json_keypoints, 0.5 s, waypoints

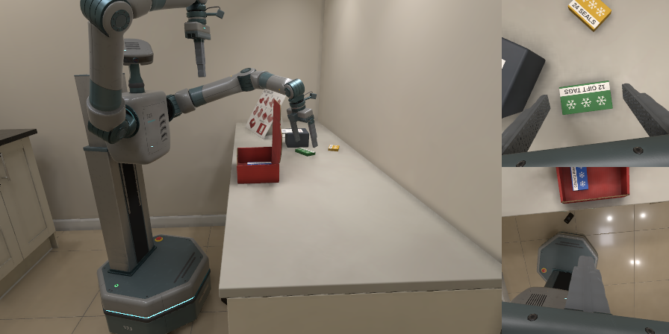R 400 -100 1238, 2 0 -100, 1 -100 0, 0. L 778 192 919, 22 22 -95, 70 -72 -1, 112. Base. Camera 829 -1157 1274, -22 92 -34, 97 22 -2
{"right": {"points": [397.6, -99.7, 1358.3, 399.7, -90.0, 1238.3, 400.0, -110.0, 1238.3]}, "left": {"points": [751.3, 165.8, 1032.5, 823.5, 145.2, 918.1, 732.0, 239.6, 918.9]}, "base": [0.0, 0.0, 0.000]}

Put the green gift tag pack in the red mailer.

{"right": {"points": [397.6, -99.4, 1358.0, 399.5, -89.3, 1238.1, 400.0, -109.4, 1238.1]}, "left": {"points": [752.8, 167.6, 992.7, 821.9, 148.5, 878.7, 737.5, 237.2, 878.4]}}
